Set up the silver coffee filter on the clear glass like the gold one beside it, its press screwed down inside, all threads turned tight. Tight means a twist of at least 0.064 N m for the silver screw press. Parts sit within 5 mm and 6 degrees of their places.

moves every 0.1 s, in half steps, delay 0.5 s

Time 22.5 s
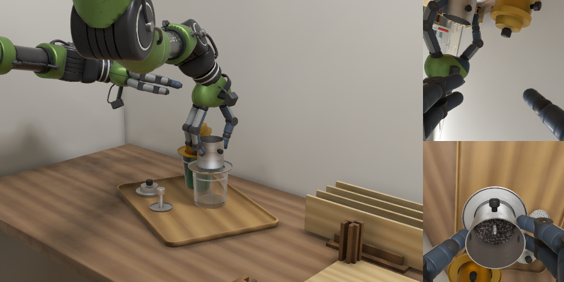C517 R501601572500600500422500438051t500466645i512534647m488535647e465528479 L477575603595517472525516596067t500543646i512458647m488458647e380535529

hold
Rt500504499i500496499m500496499
Rt500499500i500499500m500499500
Rt500499500i500502500m500502500
Rt500498500i500503500m500503500
Rt500497500i500504500m500504500
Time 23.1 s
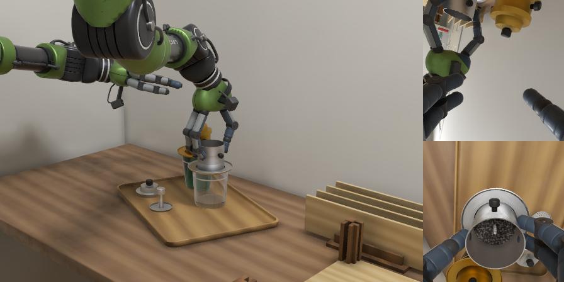C517 R501603571500600500422500438051t500466645i512534647m488535647e465528479 L477575603595517472525516596067t500543646i512458647m488458647e380535529

Rt500494500i500506500m500506500
Rm500504500
Ri500503500
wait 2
R499486497
R497462497
R487440495500498500500
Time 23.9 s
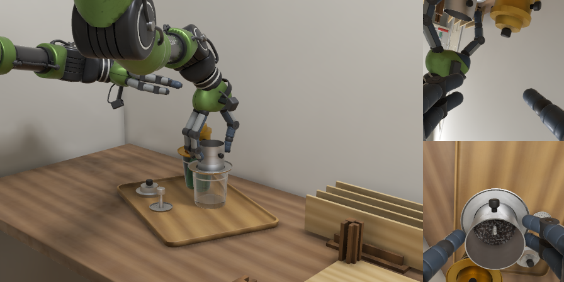C517 R501603571500600500422500438065t500459645i512541647m488541647e465528479 L477575603595517472525516596067t500543646i512458647m488458647e380535529

R472428490499496502500
R458436487497488503500
R450460485496474505500
R443488485493464506500
R436510482493458506500
R432524480491456507500
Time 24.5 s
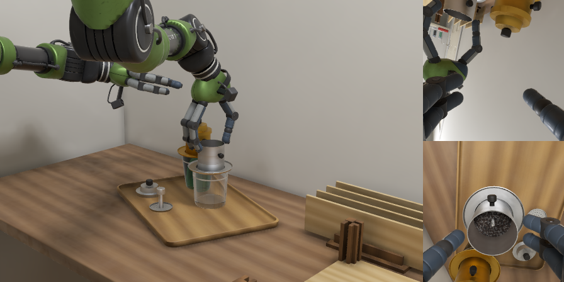C517 R500597571500600500422500437065t500458645i512541647m488541647e465528477 L477575603595517472525516596067t500543646i512458647m488458647e380535529

R432534480492456508500
R440546483493462506500
R446560484496472505500
R457572489498482504500
R470584489
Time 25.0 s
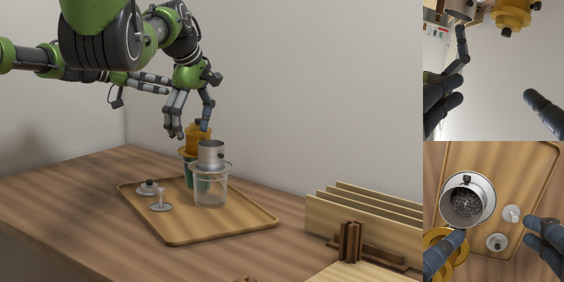C517 R488592568497600495438495422065t500458645i512541647m488541647e462531472 L477575603595517472525516596067t500543646i512458647m488458647e380535529

R483582493
R493568495
R497546497
R499524497
hold
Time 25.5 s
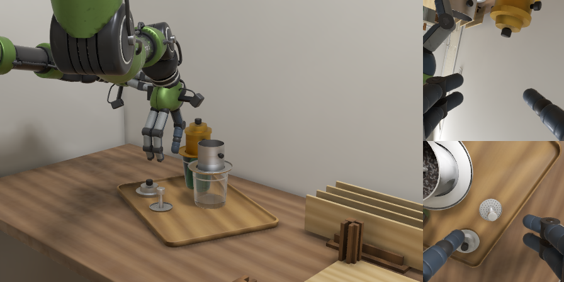C517 R476604565496599490458489410065t500458645i512541647m488541647e459532470 L477575603595517472525516596067t500543646i512458647m488458647e380535529

hold
hold
R500504500t500509500i500492500m500492500
R499512502t500512500i500488500m500488500
R500518504t500512500i500488500m500488500
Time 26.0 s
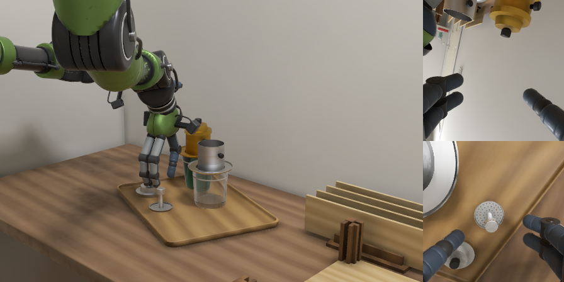C517 R475616565495599490458489410065t500458645i512541647m488541647e459531473 L477575603595517472525516596067t500543646i512458647m488458647e380535529

R501520503501500498500t500512500i500488500m500488500
R500518500t500512500i500488500m500488500
R499518497t500512500i500488500m500488500
R499514497t500512500i500487500m500487500
R501510498t500502499i500498499m500498499
R500504500t500505498i500495498m500495498
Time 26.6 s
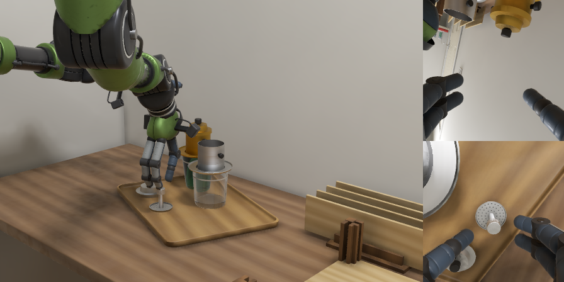C517 R475618565495599490458489410042t500470645i512530647m488530647e459530474 L477575603595517472525516596067t500543646i512458647m488458647e380535529

R501502498t500501500i500499500m500499500
Rt500504499i500496499m500496499
Rt500507498i500494498m500493498
Rt500506498i500495498m500494498
hold
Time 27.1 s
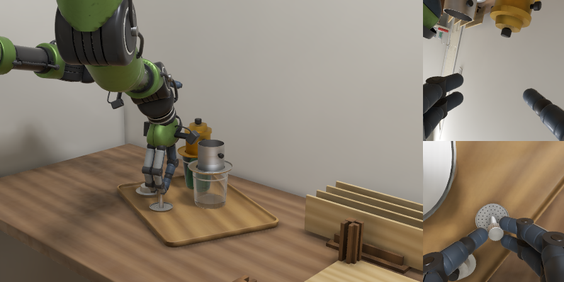C517 R475622566496599491458490410014t500484645i512516646m488516646e460529476 L477575603595517472525516596067t500543646i512458647m488458647e380535529

hold
R499494497
R499476497t500506498i500495499
R499452497
R501424498m500494498
R501406498
